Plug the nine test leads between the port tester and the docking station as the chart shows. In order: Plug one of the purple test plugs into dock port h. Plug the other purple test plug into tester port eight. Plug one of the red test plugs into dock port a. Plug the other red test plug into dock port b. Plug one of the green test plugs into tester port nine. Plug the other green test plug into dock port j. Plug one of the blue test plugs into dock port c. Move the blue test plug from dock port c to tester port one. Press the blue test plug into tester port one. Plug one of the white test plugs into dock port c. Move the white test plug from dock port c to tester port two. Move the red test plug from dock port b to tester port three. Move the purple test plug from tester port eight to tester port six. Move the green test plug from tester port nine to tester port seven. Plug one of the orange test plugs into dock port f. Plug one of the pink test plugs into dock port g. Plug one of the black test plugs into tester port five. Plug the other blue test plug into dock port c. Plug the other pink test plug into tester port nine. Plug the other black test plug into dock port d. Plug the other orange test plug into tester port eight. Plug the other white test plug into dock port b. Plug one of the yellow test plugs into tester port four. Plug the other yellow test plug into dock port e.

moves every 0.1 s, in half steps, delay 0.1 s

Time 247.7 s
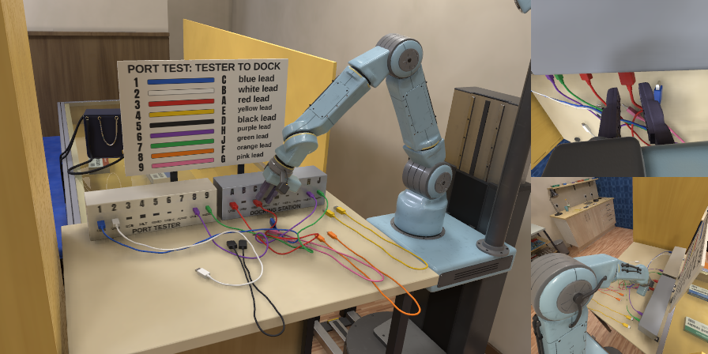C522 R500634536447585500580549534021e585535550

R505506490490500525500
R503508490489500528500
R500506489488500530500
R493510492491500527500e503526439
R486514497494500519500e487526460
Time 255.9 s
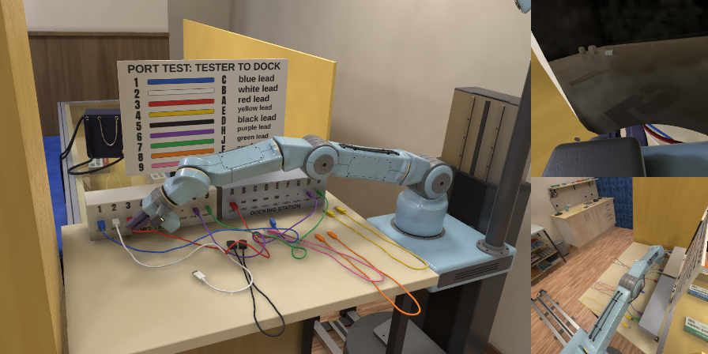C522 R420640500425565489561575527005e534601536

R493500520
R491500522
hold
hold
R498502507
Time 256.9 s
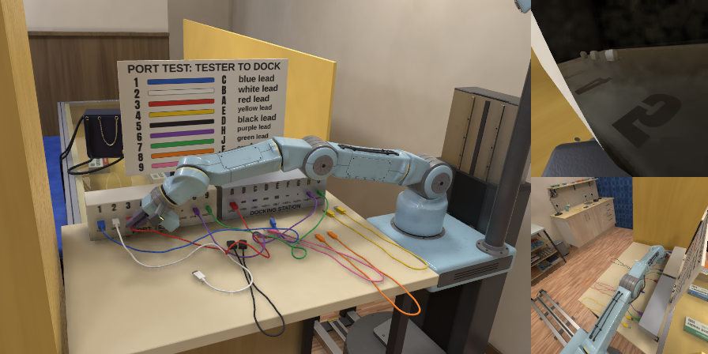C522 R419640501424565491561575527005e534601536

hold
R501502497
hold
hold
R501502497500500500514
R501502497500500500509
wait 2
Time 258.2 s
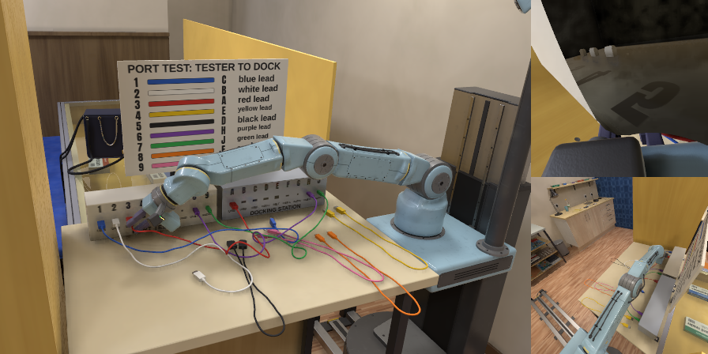C522 R422638501425566491562574527015e536596536

R576448497509500477500
R588456501512500470500
R591468515515500466500
R589484531516502464500
R582496546514502463500
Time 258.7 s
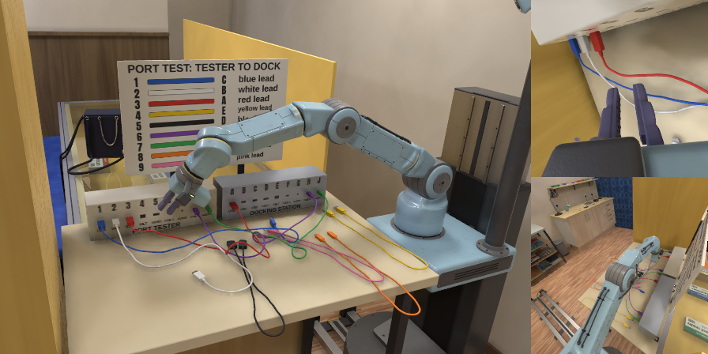C522 R445627504445583500578552534015e547572536

R578508554514500465500e521452528
R576514559513500467500
R554528548512502474500
R521548528506502483500
R499558513503500490500
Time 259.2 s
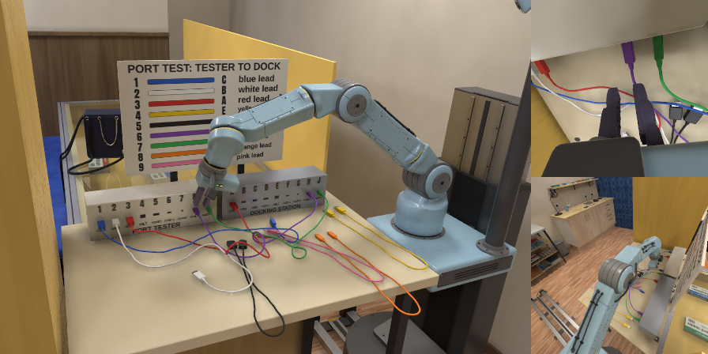C522 R460633516467594509588527538015e550564541

R490550508
R491530504502500499500
R494516502
hold
hold
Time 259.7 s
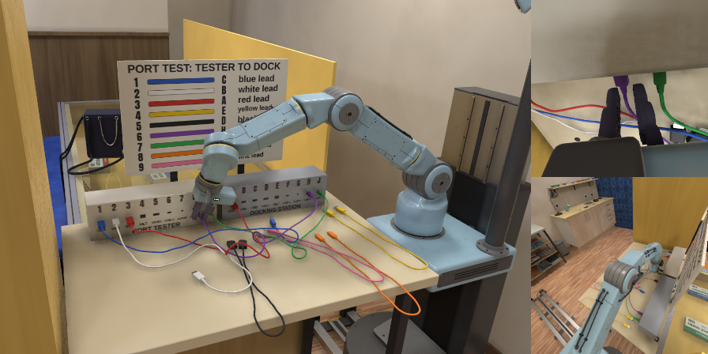C522 R459641517469594510589525539015e547569541

hold
hold
hold
R498498501
hold
hold
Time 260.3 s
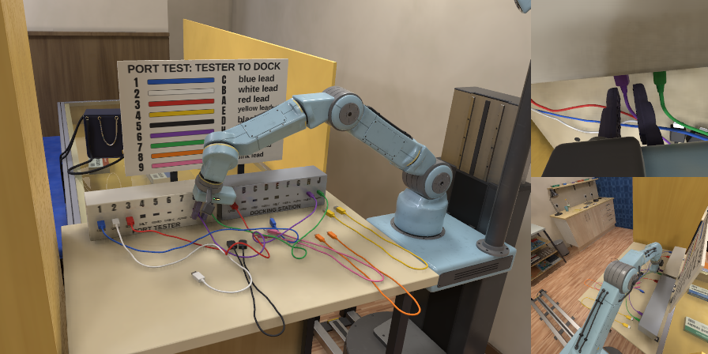C522 R458641518469594510589525539015e547569541

R500500500
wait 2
R503498501
R503498503498500501500
R503498503
R503498503
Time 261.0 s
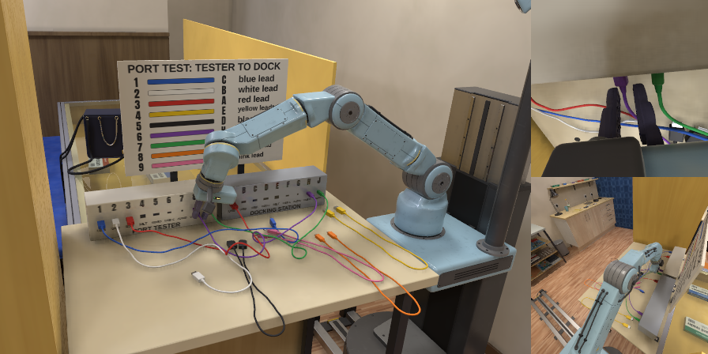C522 R459640518468594510589526538015e548568541

R503498503
hold
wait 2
R500500500500500500485
hold
hold
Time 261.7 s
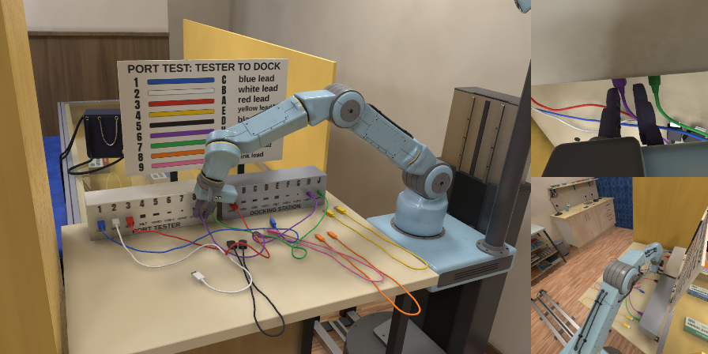C522 R459640518468594510589526538012e548567542

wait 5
R501500497
R502500495
R503500492
R506498487
hold
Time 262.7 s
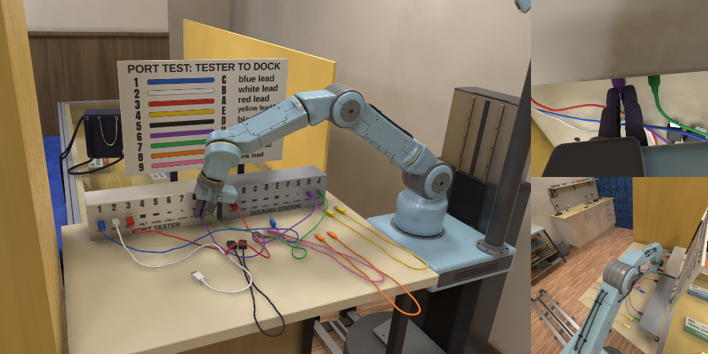C522 R459640518468594510589526538005e548567541

hold
hold
R503500492500500500514
R503500492500498500511
hold
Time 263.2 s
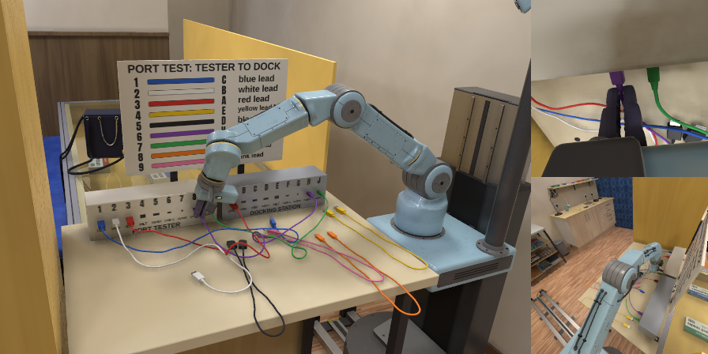C522 R460640517468594510589526538010e549567540

hold
R498502501499500498500
R494500502503500486500
R491500505509500473500
R492500507512500470500
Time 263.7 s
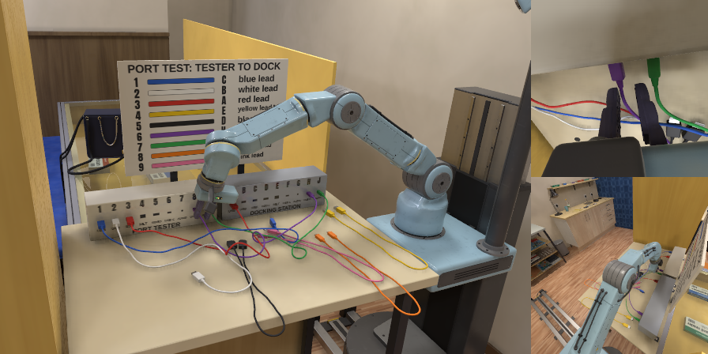C522 R459640517475596512590519539017e545573540

R496500506510500470500
R493500511506500481500
R491504521
R492500524
R493500520
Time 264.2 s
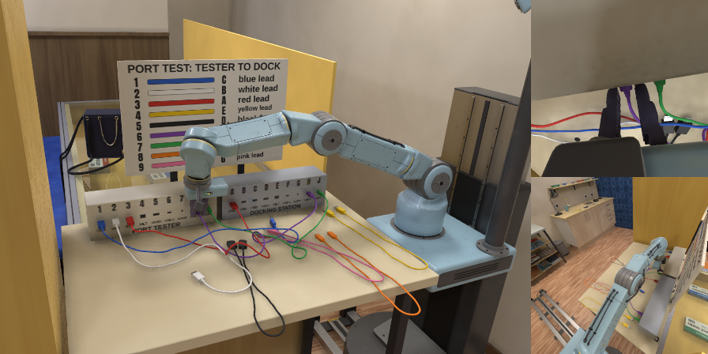C522 R457640521491598518592501540017e538585540

R496502512
R500500506
hold
hold
R500498500501502497483
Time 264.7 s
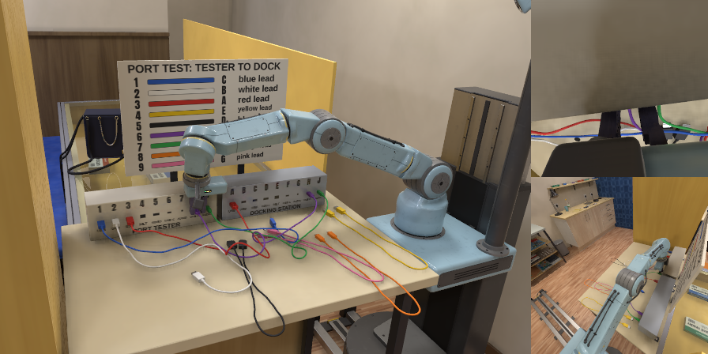C522 R457640523491598518592501540017e538584541

hold
R502500499500500500500
hold
hold
R503500497
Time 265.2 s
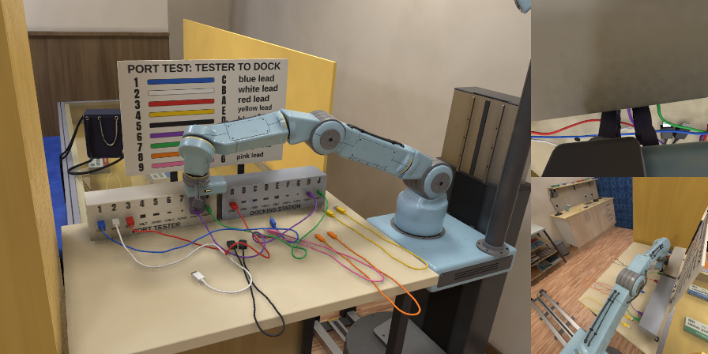C522 R457640523492598518592500540012e538585541

R504500494
R505500490
R507500489
R507500489
hold
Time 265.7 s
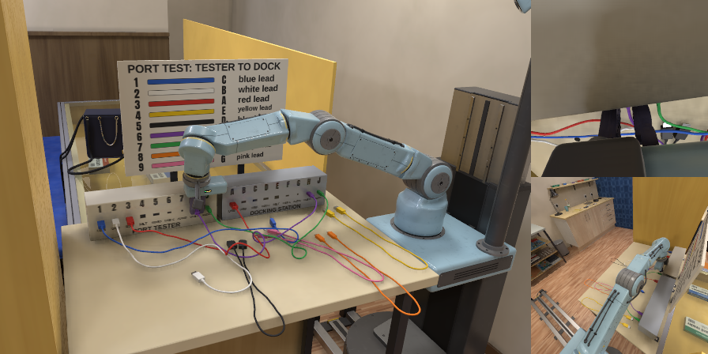C522 R457640523491598519592500540012e538585540

hold
hold
R506500487
R508500486
R508500486
R502500495
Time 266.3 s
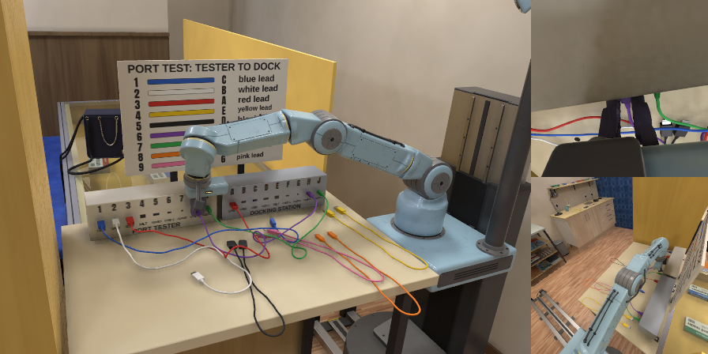C522 R458640521492598518592500540012e539584539

R497500503
R497500508
R495500510
R497500508
R498500505
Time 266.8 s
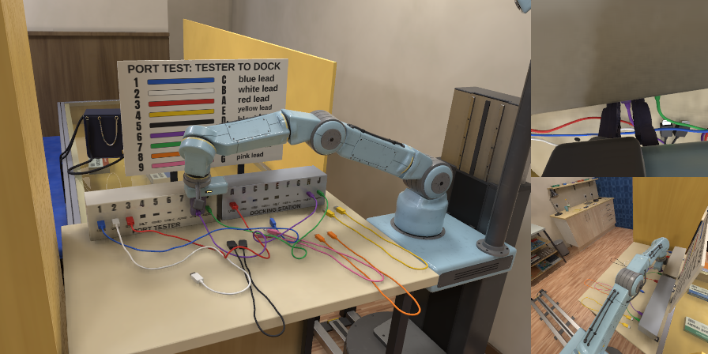C522 R457640522492598518592500540012e538585540

hold
hold
R498500507
R497500510
hold
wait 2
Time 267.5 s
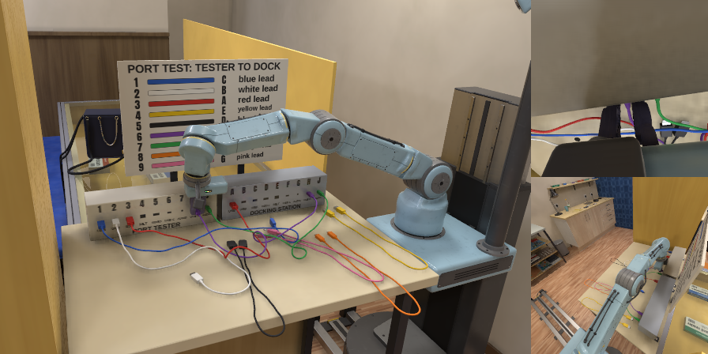C522 R457640522492598517592500540012e538585541

R497500508503500501514
R497500508503500501505
hold
hold
hold
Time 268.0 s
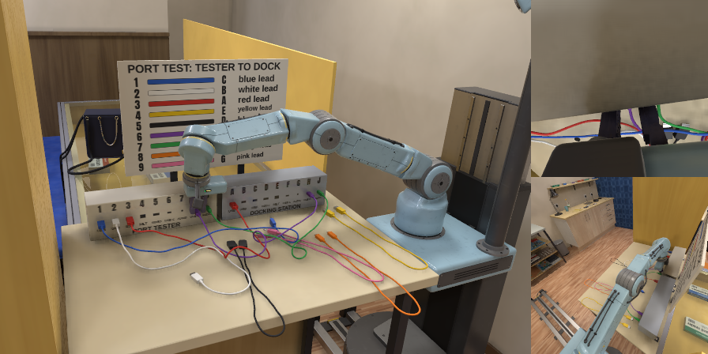C522 R456640523492598518592500540017e538585541

hold
R501500497
R500500494
R502498489
R506500481
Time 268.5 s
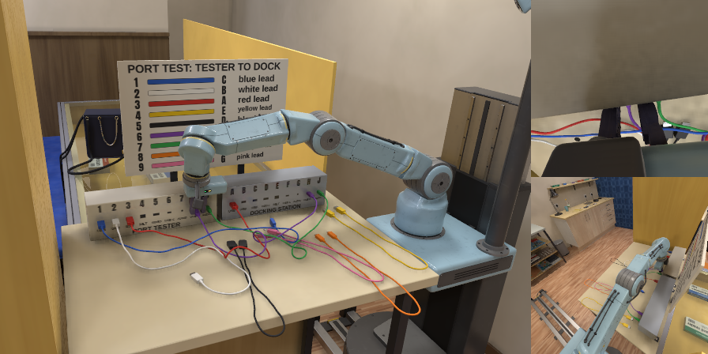C522 R457640522492598518592500540017e538585540

R509500477498500507500
R509502477494500517500
R506498483489500528500
R502500489487500533500
R500500494491500527500
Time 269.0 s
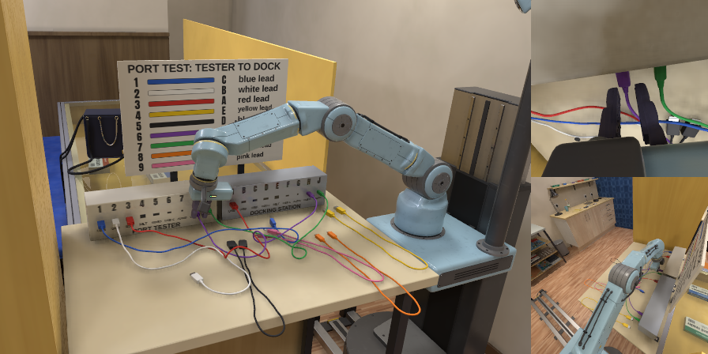C522 R458640517474596512590520539017e546571540

R501498497497500514500
hold
hold
R498500501
R499502503504502500500
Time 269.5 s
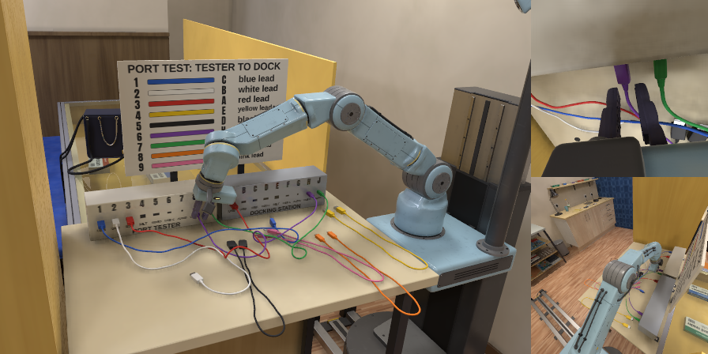C522 R458640516468594510588526539017e548568540

R501504504515508505500
R501506504515508507500e505506479
R503508503508504503500
R500506506
hold
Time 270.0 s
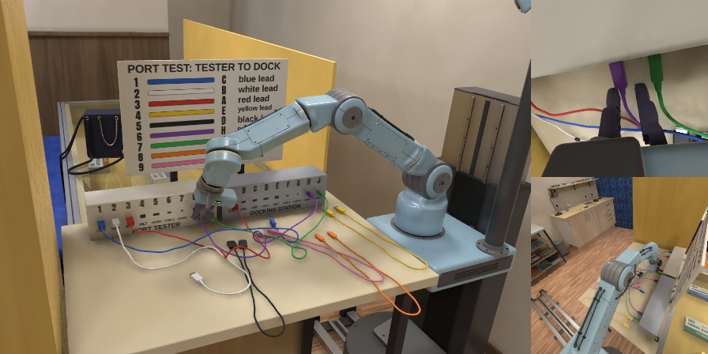C522 R459641518466592519589526537017e549569537

hold
hold
R500500500500500500483
hold
hold
hold
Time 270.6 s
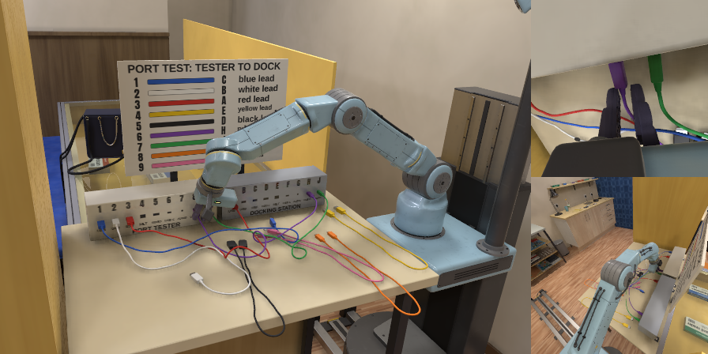C522 R459641518466592519589526537007e549569537

hold
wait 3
R501500497
R502500495
R503500490
R504500488
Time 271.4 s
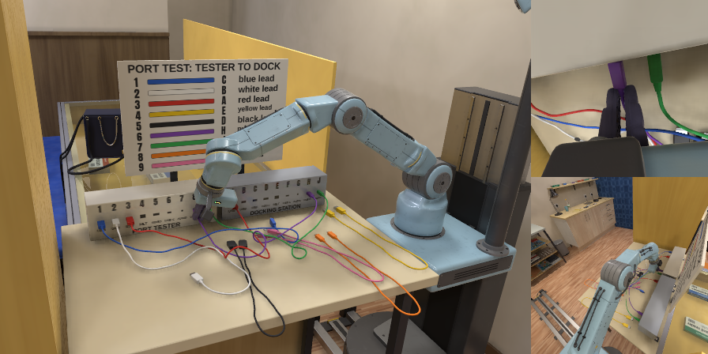C522 R459641517466592520589526537006e549569536

hold
hold
R500500500
hold
hold
R484496487497498499500
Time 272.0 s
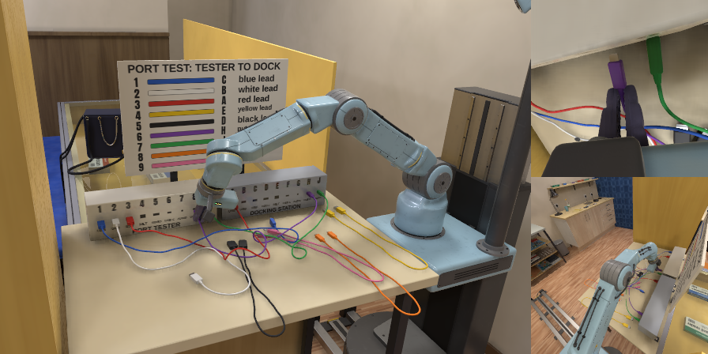C522 R459641516466592519589526537006e549569536

R466494472494496496500
R454496470492496495500
R450496476489496498500
R453498484491496499500
R460502490493496498500
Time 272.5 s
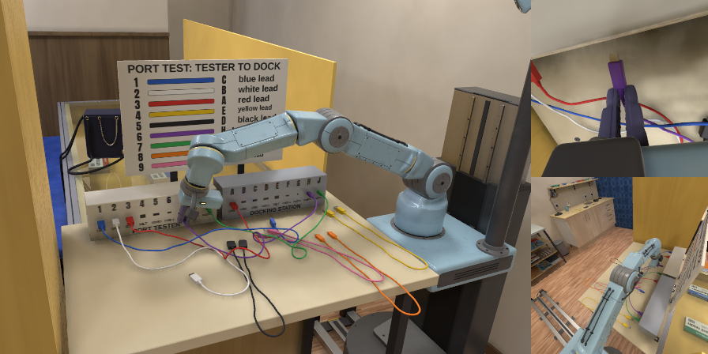C522 R448640509468594511589525538006e539586536

R473504495
hold
hold
R500500500
hold
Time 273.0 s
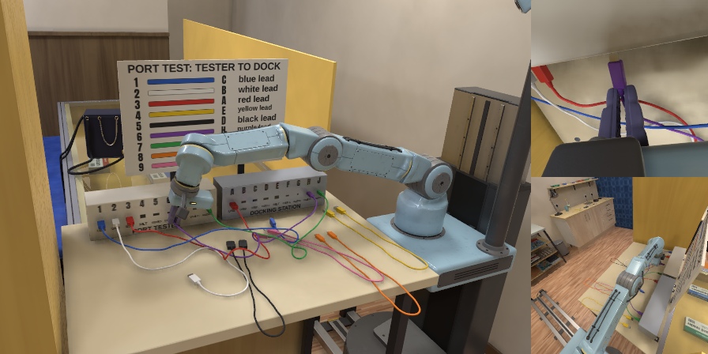C522 R445640509468594509589526538006e536595536

hold
hold
hold
hold
hold
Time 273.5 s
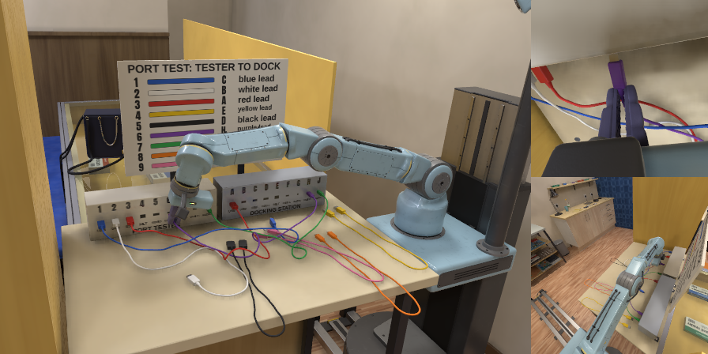C522 R445640509468594509589526538006e536595536

R498500505
R495500508
R495500510
R495500510
R496498512
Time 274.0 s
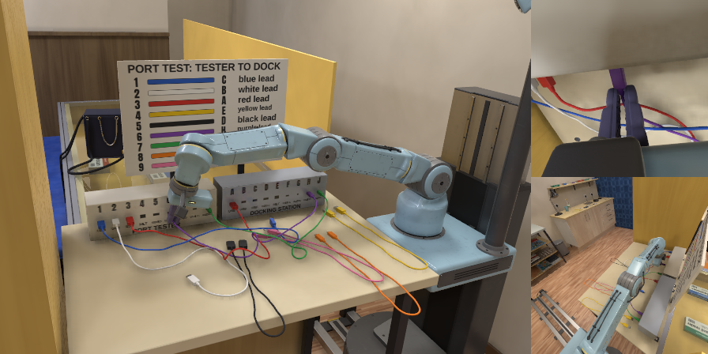C522 R444640511469594509589526539006e535595537

R495500515500500500500
R494500513
hold
hold
hold
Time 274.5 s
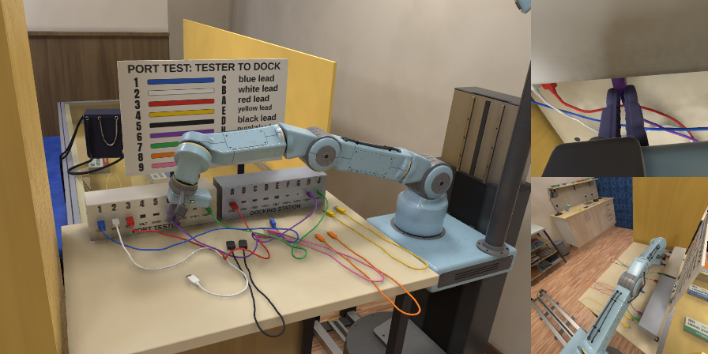C522 R443640511469595508589526539006e535595537

R494500513
R493500515
R492500518
R494500517
hold
R493500515
